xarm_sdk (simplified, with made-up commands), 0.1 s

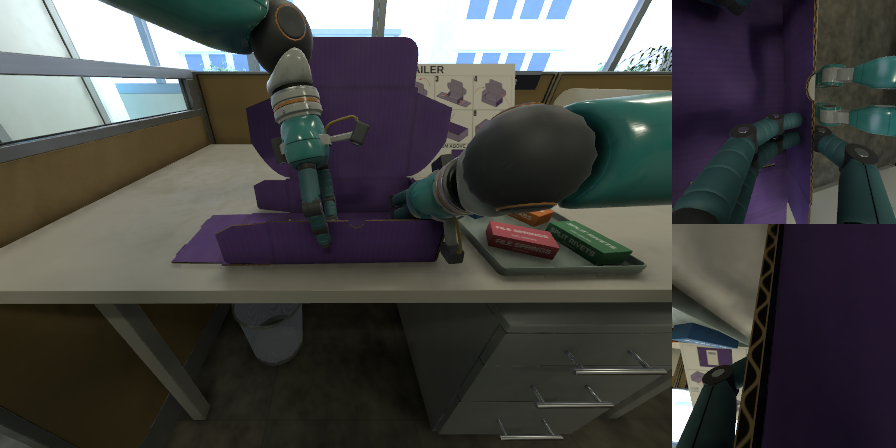R 539 -142 37, 81 -4 -59, -3 99 -11, 12, tips 0 -13 144, 12 16 146, -12 14 145. L 456 15 46, -31 -20 -93, -95 6 31, 0, tips 0 25 144, 12 11 140, -12 11 140. Base. Head 0 32. Camera 190 0 223, 85 0 -53, 0 -100 0
right.set_servo_cartesian([538.9, -141.8, 37.0, -169.0, 53.0, -169.5])
right.set_gripper_position(78)
right.move_thumb(0.0, -13.3, 143.8)
right.move_index(11.5, 16.4, 145.7)
right.move_middle(-11.5, 14.2, 145.2)
left.set_servo_cartesian([455.6, 14.7, 46.4, 161.8, -12.2, -89.3])
left.set_gripper_position(0)
left.move_thumb(0.0, 25.2, 144.4)
left.move_index(11.5, 10.8, 140.1)
left.move_middle(-11.5, 11.1, 140.1)
base.move(0.0, 0.0, 0.0)
head.move(-0.1, 32.0)

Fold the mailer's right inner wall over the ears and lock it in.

right.set_servo_cartesian([538.8, -141.9, 35.8, -168.8, 53.5, -169.2])
right.set_gripper_position(102)
right.move_thumb(0.0, -16.3, 143.8)
right.move_index(11.5, 16.8, 145.6)
right.move_middle(-11.5, 14.8, 145.1)
left.set_servo_cartesian([455.5, 14.5, 45.7, 161.5, -12.2, -89.4])
left.move_thumb(0.0, 6.4, 137.3)
left.move_index(11.5, 17.7, 136.1)
left.move_middle(-11.5, 20.1, 134.2)
